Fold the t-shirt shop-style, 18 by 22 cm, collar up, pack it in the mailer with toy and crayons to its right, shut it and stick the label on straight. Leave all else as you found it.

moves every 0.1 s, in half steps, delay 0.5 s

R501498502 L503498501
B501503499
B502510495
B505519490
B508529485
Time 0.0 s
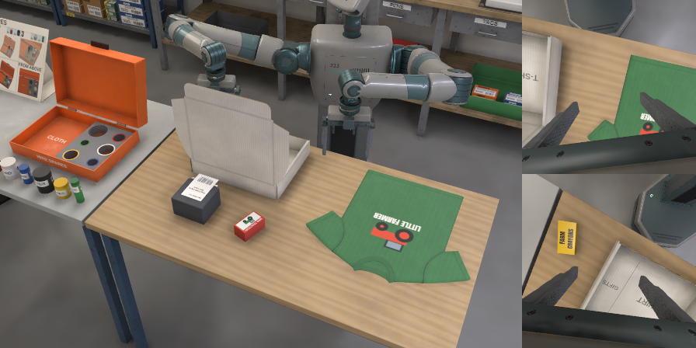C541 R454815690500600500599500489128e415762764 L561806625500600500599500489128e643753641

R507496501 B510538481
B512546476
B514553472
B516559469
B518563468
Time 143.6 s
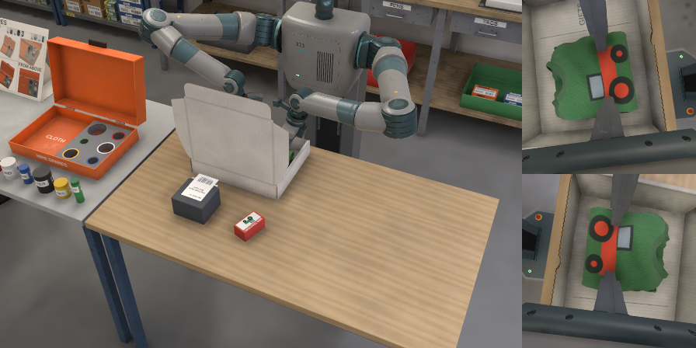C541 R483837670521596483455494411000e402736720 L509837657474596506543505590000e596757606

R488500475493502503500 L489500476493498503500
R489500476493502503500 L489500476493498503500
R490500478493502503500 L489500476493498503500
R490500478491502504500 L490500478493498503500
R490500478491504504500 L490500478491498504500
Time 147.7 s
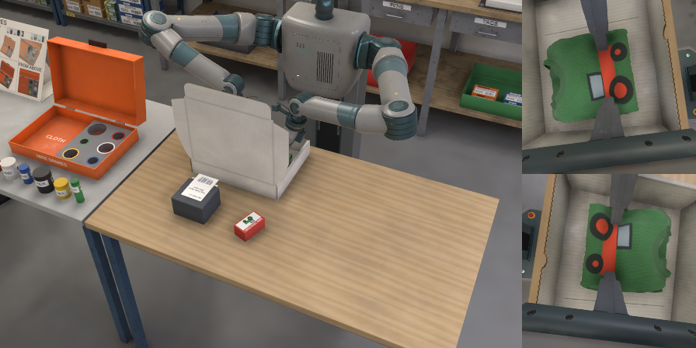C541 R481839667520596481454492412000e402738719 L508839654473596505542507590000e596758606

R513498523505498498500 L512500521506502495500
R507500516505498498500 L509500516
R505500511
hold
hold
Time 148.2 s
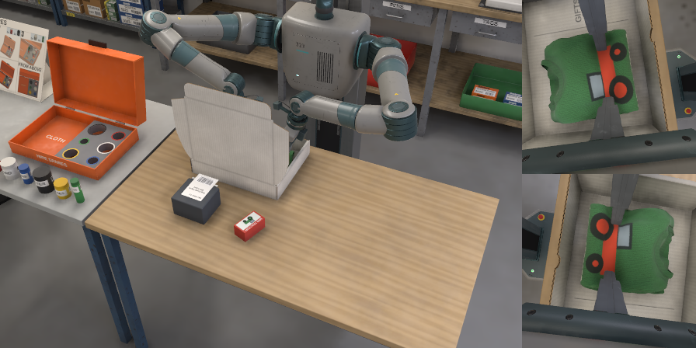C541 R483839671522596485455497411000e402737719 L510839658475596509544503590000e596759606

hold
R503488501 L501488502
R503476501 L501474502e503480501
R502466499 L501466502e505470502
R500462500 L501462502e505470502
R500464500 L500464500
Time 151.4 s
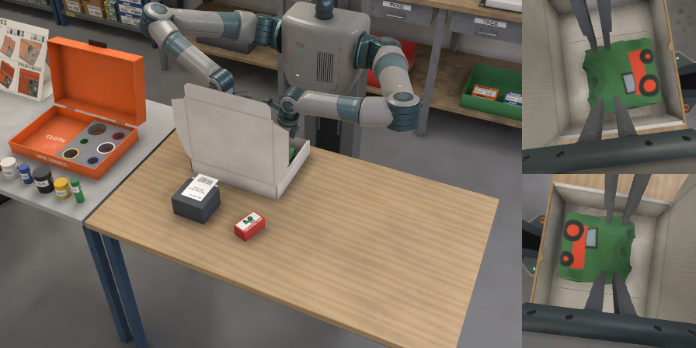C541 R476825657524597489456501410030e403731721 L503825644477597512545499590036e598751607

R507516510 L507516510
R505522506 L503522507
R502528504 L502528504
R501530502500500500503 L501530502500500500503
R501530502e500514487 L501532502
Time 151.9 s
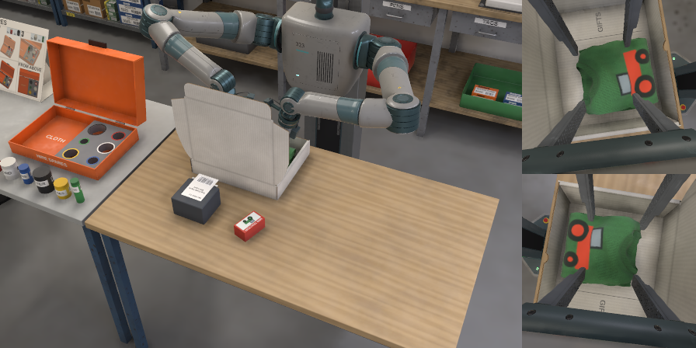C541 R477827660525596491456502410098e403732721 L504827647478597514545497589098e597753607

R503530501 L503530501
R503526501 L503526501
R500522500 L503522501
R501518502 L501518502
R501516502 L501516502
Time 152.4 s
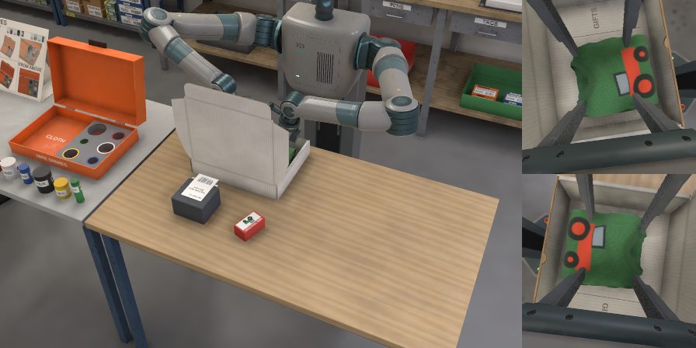C541 R478831661525596492456504410098e403735720 L505831648479597515546496589099e597755606

R503516501500500500497 L501516502500500500497
R503514501 L501514502500500500496
R503510501 L501510502
R501506502500500500506 L501506502500500500507
R500504500 L502506499
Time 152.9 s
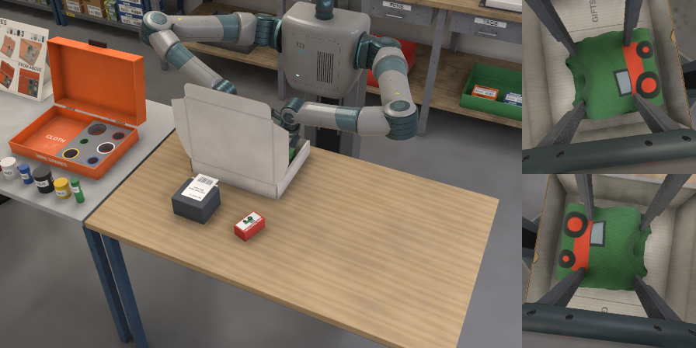C541 R478837661525596492456504410101e403738718 L505837648479597515546496589101e597758606

R498504496500500500505 L501504497500500500505
R498502495 L499504494
R496502495500500500505 L499504494500500500504
R496502495 L499504494
R496502495500500500504 L499504494502500499505
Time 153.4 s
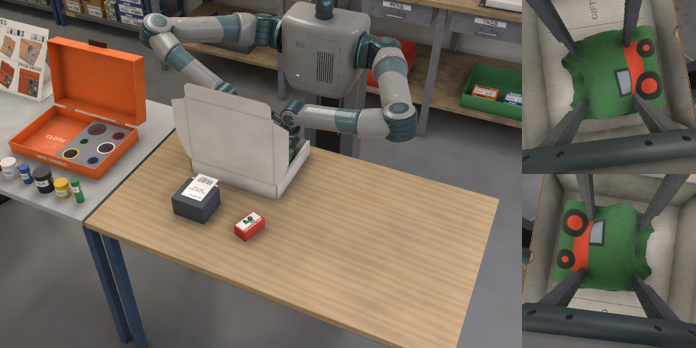C541 R478840661525596492456504410103e403739717 L505839648479597515546496589103e596760606

hold
R498502496501500502505 L500504496502500499505
R498502496 L500504496
R498502496500500500504 L499504494502500499504
R498500496 L501504493
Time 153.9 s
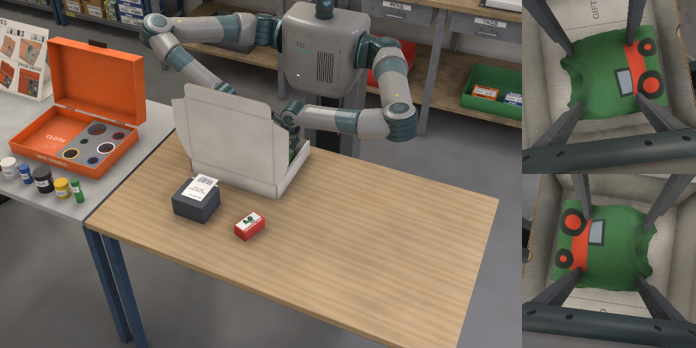C541 R478840660525596491456503410112e403740717 L504839647478597514546497589111e597760606

R497500497500500500504 L501504493502498499505
R496500495 L499504494
L500504496
R498500496 L500504496
hold
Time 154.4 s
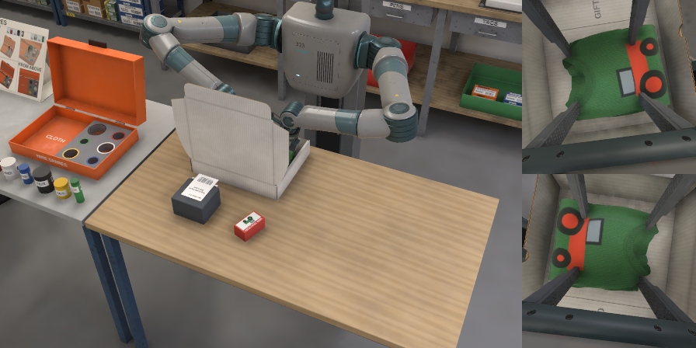C541 R477840659525597492456504410124e403740717 L504839646478596515546497589123e597760606

hold
hold
hold
R501486502
R501472502
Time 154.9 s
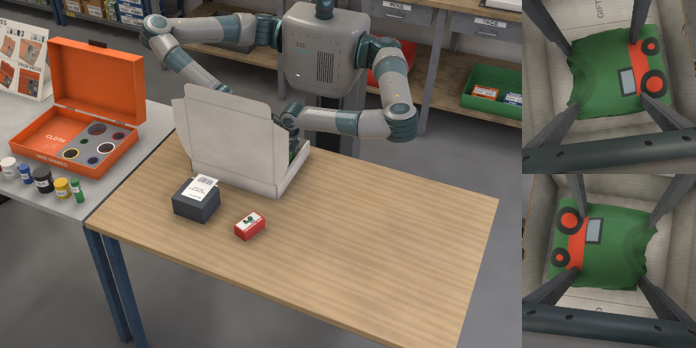C541 R476840658525596492456504410128e403740717 L504839645478596515545497589127e597761606

R500460500e502476510
R500456500
R502454499
R503456501500498500487
R507468506
R510482513500500500481
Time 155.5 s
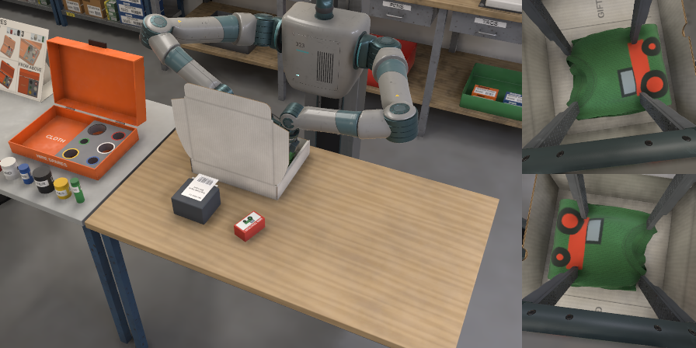C541 R476838658525596492456504410128e403740717 L503839645478596515545497589127e597761606

R515492518
R515496519500500500487
R515498519
R515500518
R512510512
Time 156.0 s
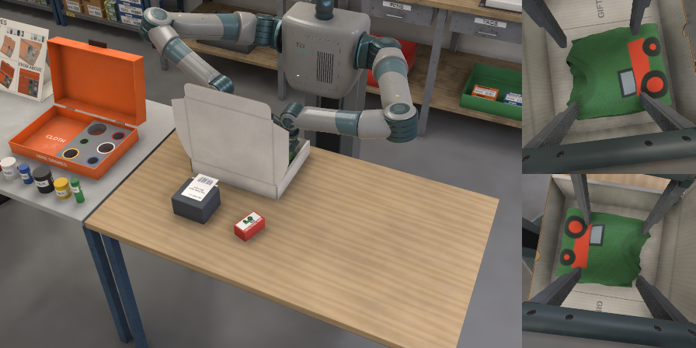C541 R476830658525596492457503410115e403735720 L504839645478596515545497589127e597761606

R508522507e503508488
R506532504
R503534501
R502530499
R502526499500500500503
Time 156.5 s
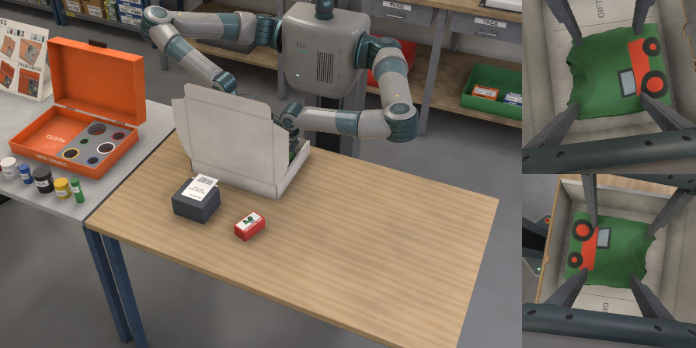C541 R479829662525596492456504410088e403734720 L504839645478596515545497589127e597761606

R502522499
R502520499500500500504
R500520500
R499518498
R500514500
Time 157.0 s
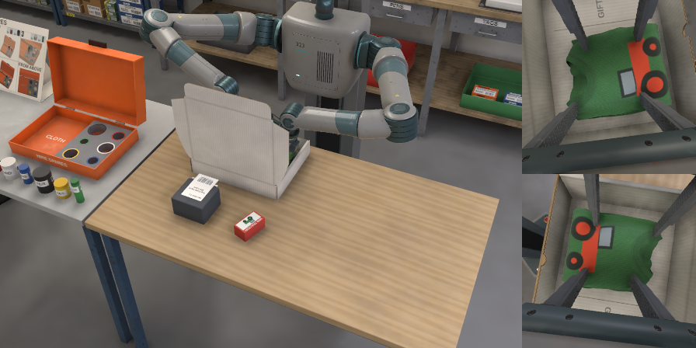C541 R480835662525596492457504410088e403736718 L504839645478596515545497589127e597761606

R500508500500500500505
R500506500
R498506496502500499505
R496506495
R496506495502500499506
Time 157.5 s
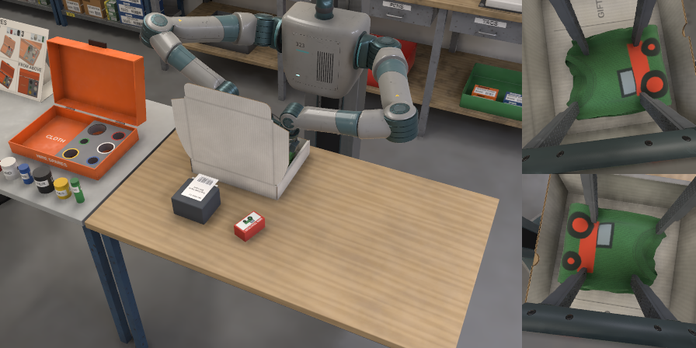C541 R480839662525596492457504410092e403739716 L504839645478596515545497589127e597761606

R496506495
R496506495503502501506
R496506495
R494506496503500501506
R494506496502500499500
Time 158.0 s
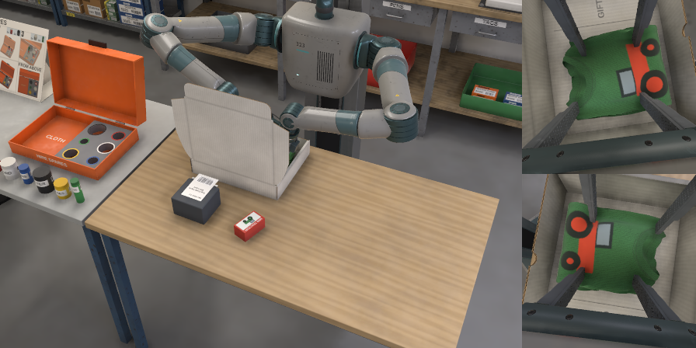C541 R480840662525596491457503410100e403739716 L504839645478596515545497589127e597761606

R494506496502500499506
R496506495
R496506495502500499506
R496506495
R496506495502500499506
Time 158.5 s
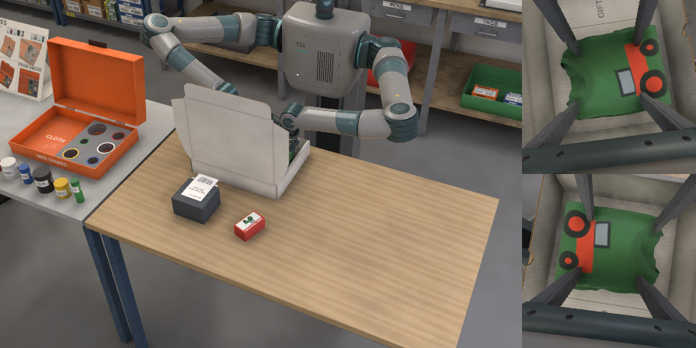C541 R479840660525597491456503410113e403739716 L504839645478596515545497589127e597761606

R496506495
R496506495
R496506495
hold
R497506499
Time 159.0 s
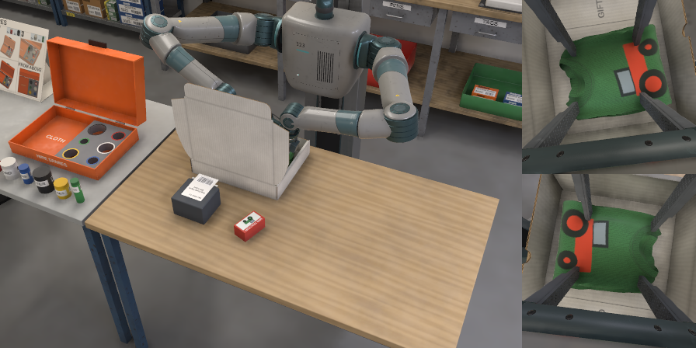C541 R478840660525596491457503410122e403740717 L504839645478596515545497589127e597761606

hold
hold
hold
L501504497
L502504495
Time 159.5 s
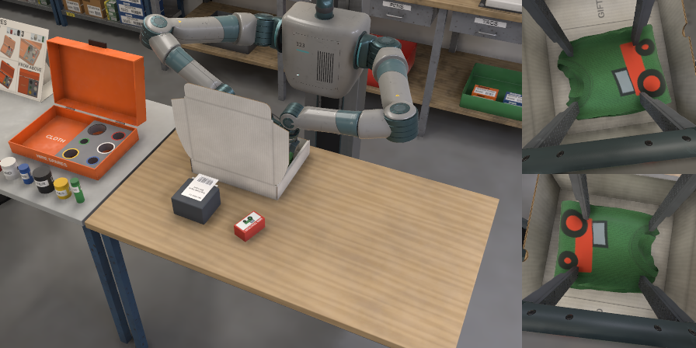C541 R477840659525596491457503410126e403740717 L504839645478596515545497589127e597761606

L500504491
L500504491
L499504489
L500502491
R498500501e505494496 L499498494
R498494501e504492498 L500492496
R499488503 L501488497
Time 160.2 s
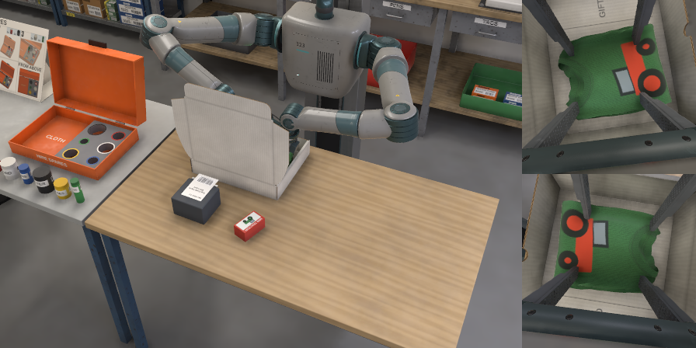C541 R477840659525596491457503410126e403740717 L503839644478596515545497589127e597761606

R501484502 L502484499
R502480504 L503482501
R503476501 L502478504
R501468502498500501500 L502470504498500501500
R501460502 L502460505
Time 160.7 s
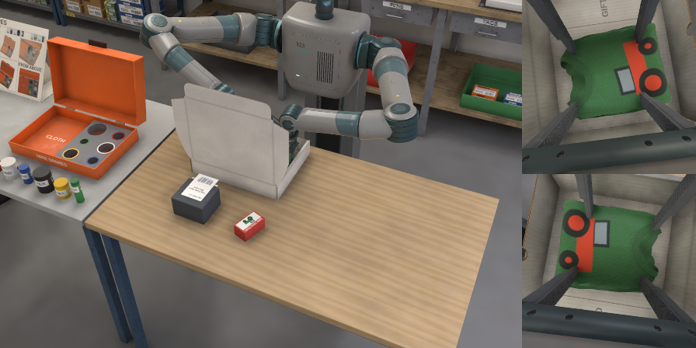C541 R477839658525596491457503410127e403739717 L503839642478596515545496589128e597761606

R499454503 L502454505496500502500e503464503
R499450503496502502500 L503450507e502464504
R499448503 L503448507496500502500
R499448503 L505448506
R499448503497500503500 L504448505496498502500
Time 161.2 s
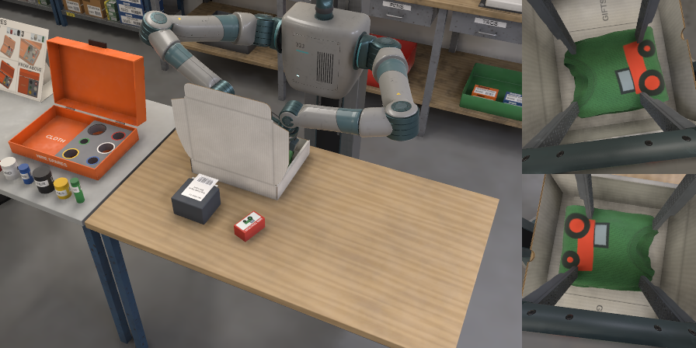C541 R477835658525596492456504410128e403737718 L503835642478596515545496589128e598759606

R502452504 L504452505
R501464502 L502464505
hold
hold
hold
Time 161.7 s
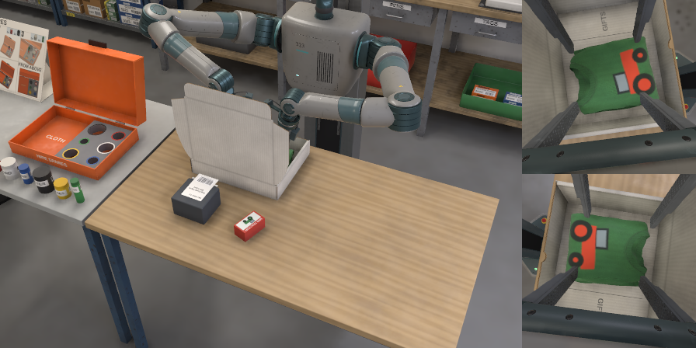C541 R476825659524596490456502410128e403732722 L503825643477597513545499589128e598751607

hold
hold
R498490510502500504494 L534490487501502502500
R494482516503500507489e508478503 L564484471
R493476519504500509500 L588478457502504504500
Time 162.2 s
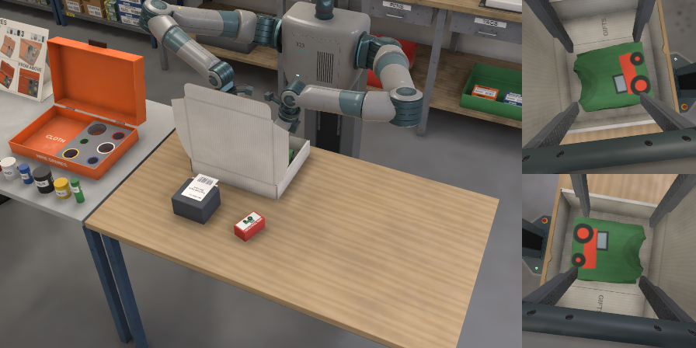C541 R476820659523597489456500410128e403729724 L504819644477597512544500590128e599748607

R494472520505500511494 L596476456502504504496
R491474519505500511500 L593476458502504505500e617506515
R488474521506500513495 L587478460502502505495
R488476521505500511500 L581480461502502504500
R488478523506500513494 L576484465502502504500
R488482523505500511500 L571486468502504504500
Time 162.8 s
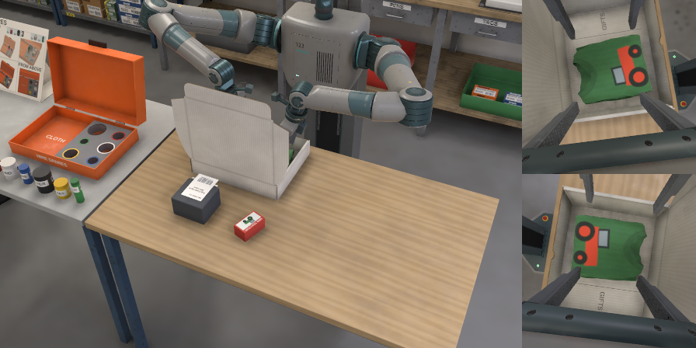C541 R475818660521597490456500410117e404726725 L511818640476596513545500589128e608748607

R486484522506500513500 L565490470502504504497
R482486524509500516500 L558492473502504504500
R479488525511500519500 L552492474502502504500
R478488528513500523500 L543496469503504503500
R478488530512500525500e536462477 L534498458504506505500
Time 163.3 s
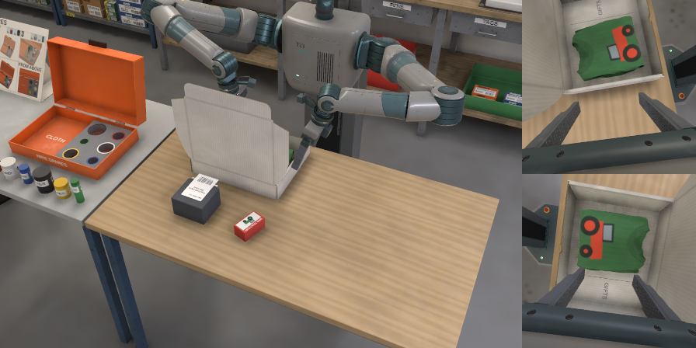C541 R473813664513599493456500410100e406721726 L528813631473595514547500588123e631750611

R475488531512500527500e538460476 L521502440504508505500e516512506
R473488532512500527500 L508502422502508505500
R471490533512500527500 L498504404502508505500
R471490533512500525500 L487506394502508504500
R469490534513500525500 L479506386502508504500
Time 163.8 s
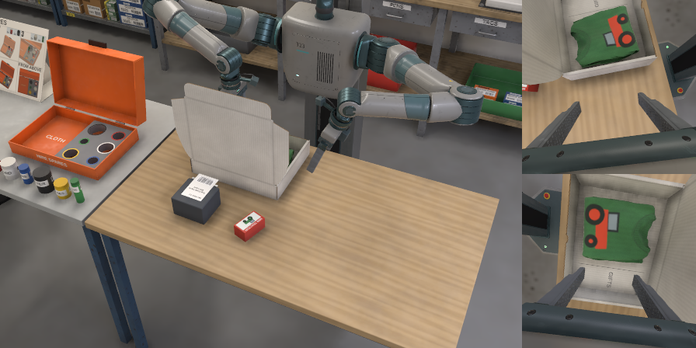C541 R469810669502600499456500410100e409716725 L540812625470594517549500587120e645753616

R469488534513500525500 L472506385502508504500
R469488534513500525500 L467506390502508505500e430512472
R469488534512500527500 L462508398502508505500e424506473
R471488533512500527500 L454508409500508504500e415506473
R471488533512500527500 L445506417499508503500
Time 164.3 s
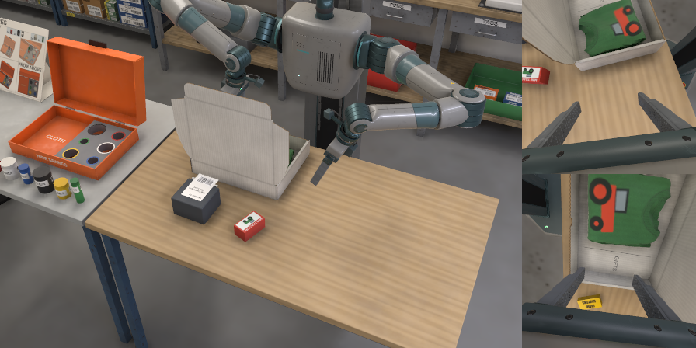C541 R464808675484598508456500410100e416709721 L542813609468592521554499584120e646756616

R473488532512500525500 L430508424498510501500
R472490530513500525500e538482472 L417508428497510499500
R473490528513500525500 L407510435497510499500
R475490527513500525500 L398510441496510500500
R477490526512500527500 L397512452496510500500
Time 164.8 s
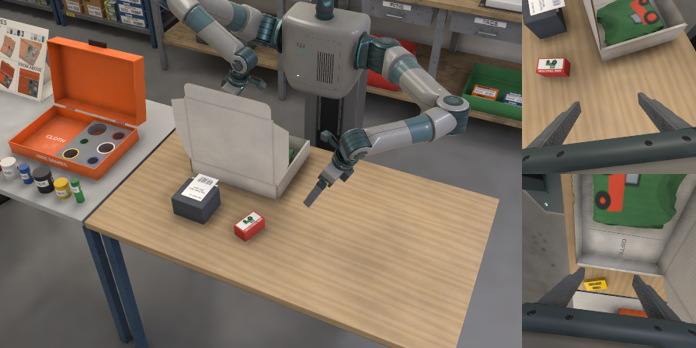C541 R458806681467593517456500410100e422704717 L535815587466590526560499580120e632758610

R480490523512500527500 L397512463496510500500
R482490519512500527500 L407512479497508499500
R486492517512500525500 L417512492498508501500
R489492514512500525500 L428512506498506501500
R492492510511500524500 L437512516
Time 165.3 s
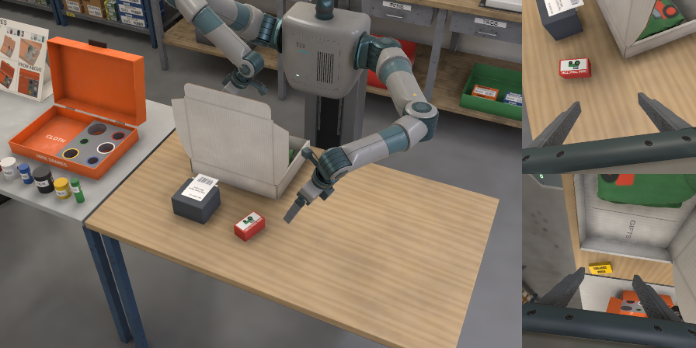C541 R452804687451584525456500410100e429700712 L519817572468590529565499576120e608760606

R494492507508500518500 L444514521
L447514524
L448516526
L447516529
L447516529
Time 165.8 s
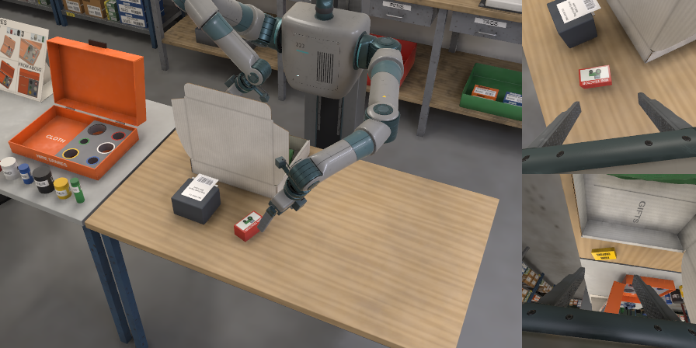C541 R449803690438572531456500410100e438699704 L503819567470590530570499572120e582762608

L451516527
L465510520
hold
hold
hold
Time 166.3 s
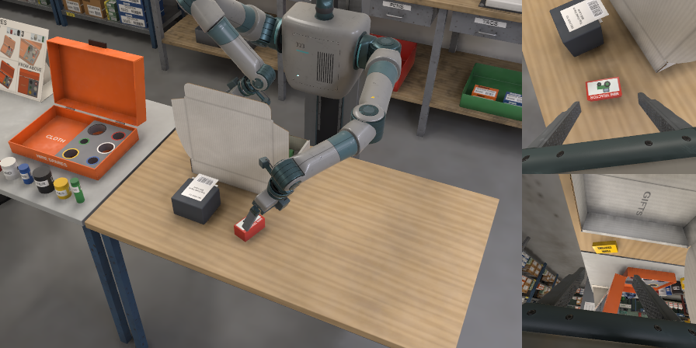C541 R448802691431564534456500410100e442700700 L491823571470590530571500571120e572763610

hold
hold
hold
hold
hold
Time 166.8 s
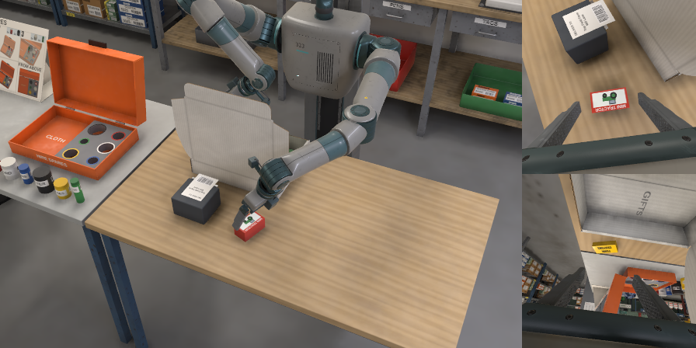C541 R448802691431564534456500410100e442700700 L483825575470591530571500571120e567765611

R491502509505490491500 L499504507
R480504514507480481496 L496510511
R472508520511472475500e432506558 L493516514
R468508521512470473494e427508566 L491516515
R470510520512470473500 L493518514
R472510520512470473500 L496518511500498500500
R473512519511468471500 L497520508
R473512519511468471497e414540577 L496520506
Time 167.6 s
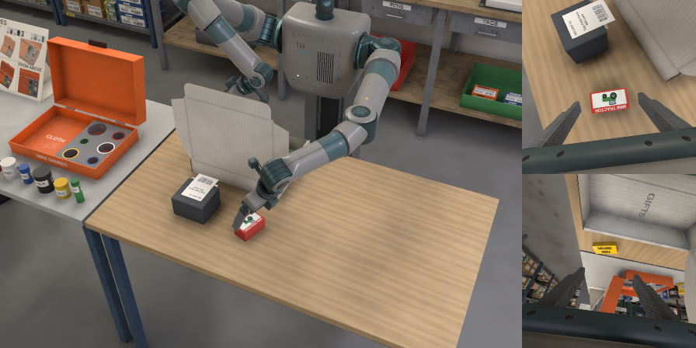C541 R446803692433567531461505408100e439700703 L483826575470590530570500571120e567765611

R473512519511468471500e417546578 L498522505
R474512521512468473500 L500526504
R476514520510468474500 L502530504
R480514518512468473496 L502532504
R481514517512468473500e436558577 L502530504
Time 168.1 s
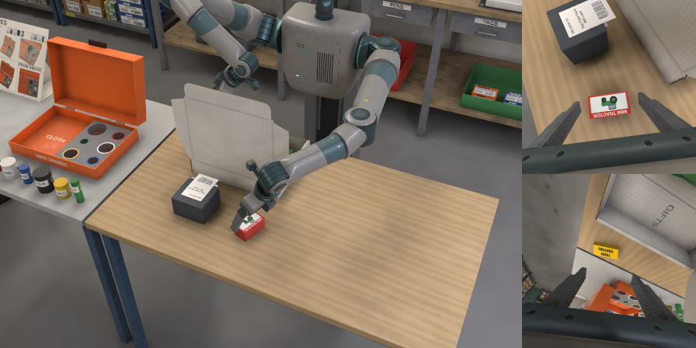C541 R440805696442578523485518403091e424702717 L481831577470591530570500571120e568767611

R481514517512470473500e437572575 L502528504
R481514517512470473500e441572573 L503522501
R481514517510468474497 L503516501500500500490
R482514515509464476500 L503508501
R484514514504460480500 L503504503500500500480
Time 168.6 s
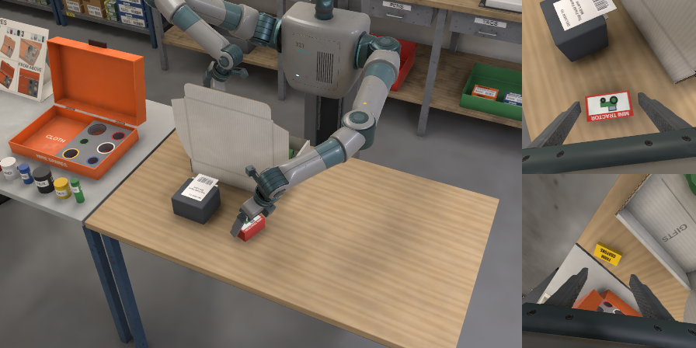C541 R435808699454587518511526404087e408711734 L481836577470591530570500572120e567771611

R485516511502456481500
R485518511501454484497 L503498503498500501494
R485520511501454484500
R485520511501454484500e482544566 L503496501500500500493
R485520511501454482500e485544568 L503498501500500500500
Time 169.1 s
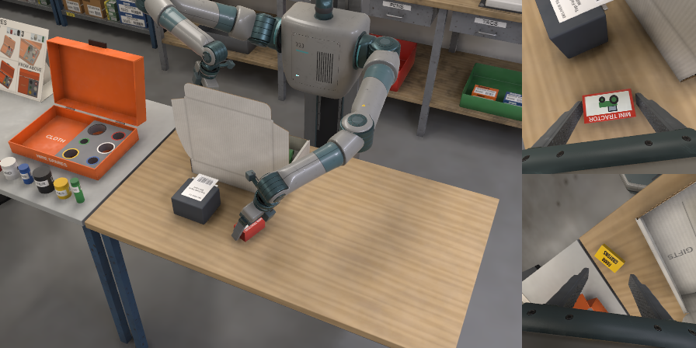C541 R431811702466593516535528411084e397723750 L481840577470591530570499571110e567773612

R485520511501454482500 L503498501500500500490
R487522510501454482500
R490524511501454482496
R492526510501454484500
R492526510501454484500
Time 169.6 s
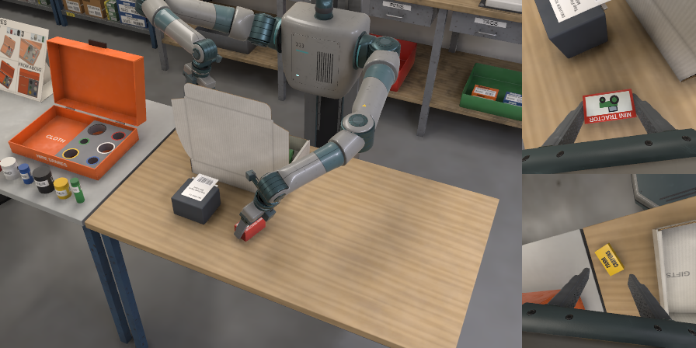C541 R427815704474596508564523427081e392733763 L481841577470591530570500572089e567773612

R492526510500454485500
R492526510501456482500
R493528510501456482500
R495526509501456484497
R496518506499468489500
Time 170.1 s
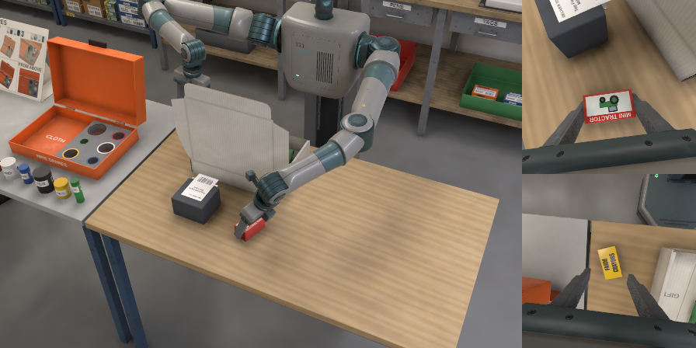C541 R424821706487599502588513455077e390743777 L481841577470591530570500571088e567773612

hold
hold
R503498501
R503498501
hold
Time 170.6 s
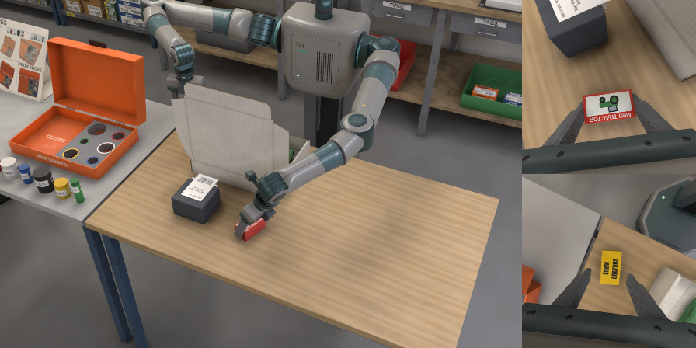C541 R422826708498600500598502482074e390751785 L481841577470591530570500572088e567773612

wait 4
R503496501
hold
hold
R504510500 L504478500
R506524499e497514488 L506460499
R507534501e496518491 L508442498
R507534501500500500497 L510440498
R507532501 L514440496
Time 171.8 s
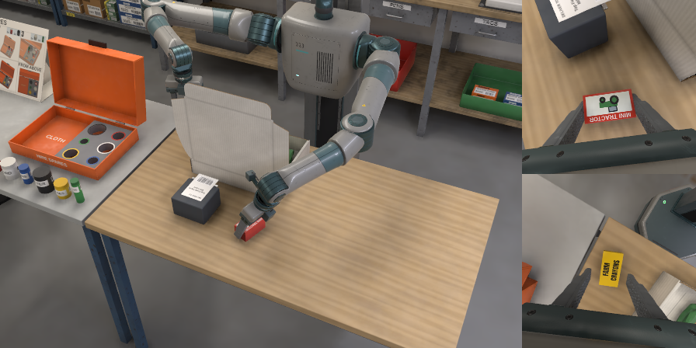C541 R422827709500600500599500489074e390753787 L481841577470591530570500572088e567773612

R504530500 L517444494
R504528500 L527448492500498500500
R503526501 L538450487500496500500
R503522501 L557452481
R503522501 L576454474501494502500e559472484
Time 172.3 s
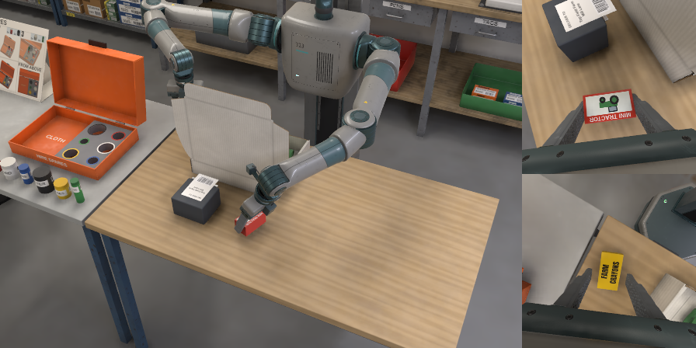C541 R423833708500600500599500489071e390755786 L482833577470591529570500572088e568770611

R503520501e498504492 L590454470e569476484
R503518501 L599458470502494499500e573478486
R503512501 L596460474502494499500e573482491
R503510501500500500493 L594468479502494499500e574486493
L589472492500492500500
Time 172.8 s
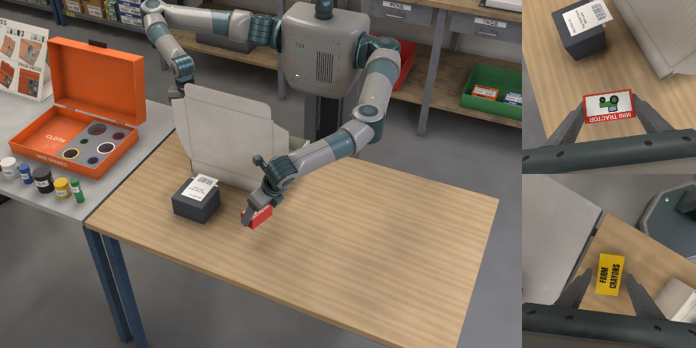C541 R423838708500600500599500489071e389757785 L487824574470591529569500573088e573764610

R503500501500500500491 L588472510500490500500
R503498501 L595474534500488500500
R503498501500500500495 L601476553500488500500
L606478573503488501500
R501496502500500500493 L605482586503490501500
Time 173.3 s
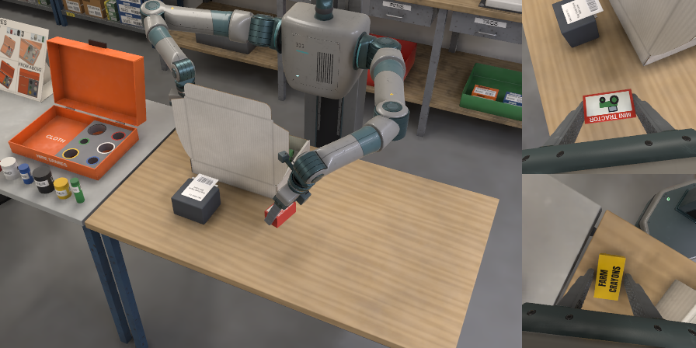C541 R423842708500600500599500489064e389758785 L505816568468591528566500576088e590759607

L597486597503490501500e638492532
R501496502500500500490 L583490601502488499500
L565492609502490499500
L550496618502490499500
L533496630503492501500
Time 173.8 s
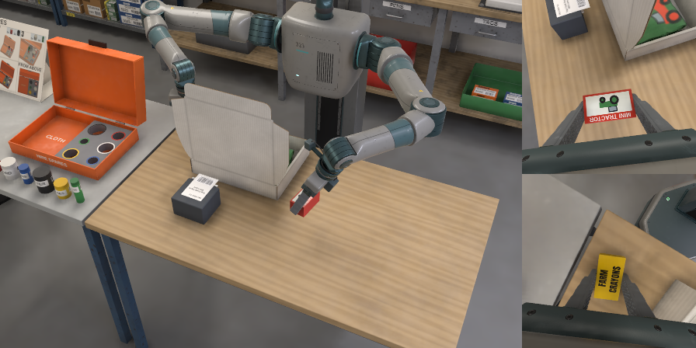C541 R423842708501600500599499489050e389758785 L526811576466591524559500581088e616757607

L522498639503492501500
L506498643503492501500
L493498639503492501500e518488511
R501492502 L476498621502492499500
R500486500 L464498600502492499500
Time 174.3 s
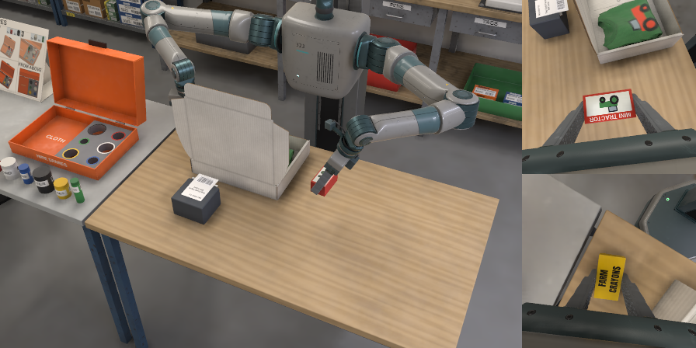C541 R423842708501600500599499489049e389758785 L540809597464591521552501585088e641756614

R500472500 L446498575
R501462502 L434498557
R501452502 L421498549
R499448503 L412500547e408484467
R499446503 L404500550501500502500e394482469
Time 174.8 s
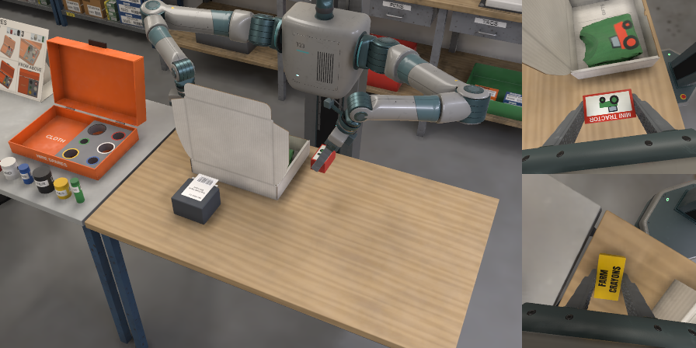C541 R423841708501600500599499489049e389758785 L540809623463591519547501588088e650754618

R500450504 L400500550e386480473
R499454503501504502500 L394498553
R500458504501508502500 L391498554
R498460505500510500500 L391500554
R499460507500512500500 L391500554
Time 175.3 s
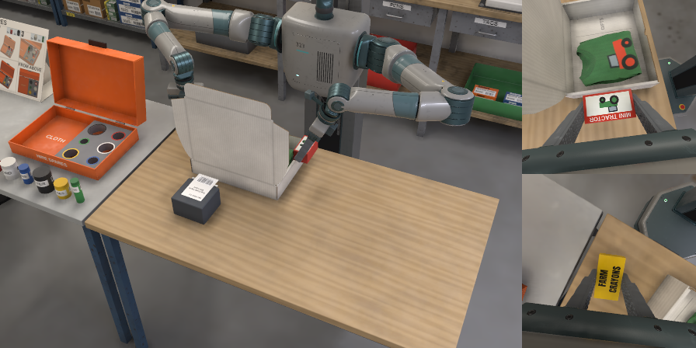C541 R423835708501600500599499489049e389757786 L527810633463591519545499589088e637751613

R499462507500512500500 L392500553e375484500
R499464507500514500500 L396500552e379486505
R498468505500514500500 L403502547
R498470505500514500500 L410502543
R500476504500512500500 L414504539
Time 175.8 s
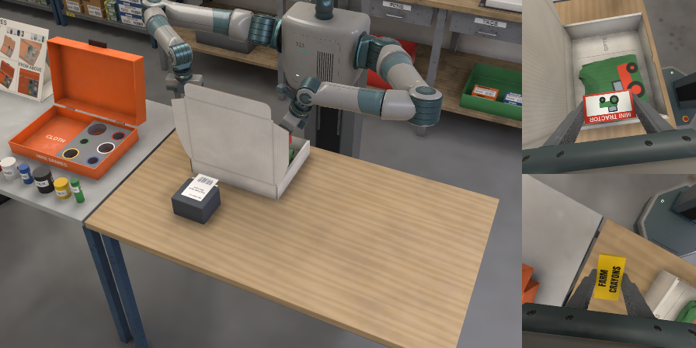C541 R422826709500600500599500486049e390755787 L506810644463591519545499589088e612748608

R502482504500512500500 L420506537
L424512530
L427518529
L428524524
L429528523
